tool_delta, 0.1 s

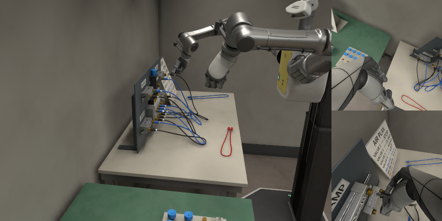R 42 484 1823, -55 79 -28, 15 42 89, 0, tips 18 39 121, 20 62 124, 7 49 67, -11 47 59. L 192 296 1034, 25 66 71, 67 -64 37, 12, tips 16 -31 122, 18 -71 124, 7 -47 80, -11 -43 71. Base. Camera 759, 0 37 93, 100 0 0

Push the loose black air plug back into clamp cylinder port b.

R502501503500500500499t501512496i502487494m500500500r500500500 L500500500500500500501t500500500i500500500m500499500r500500500 B500500500
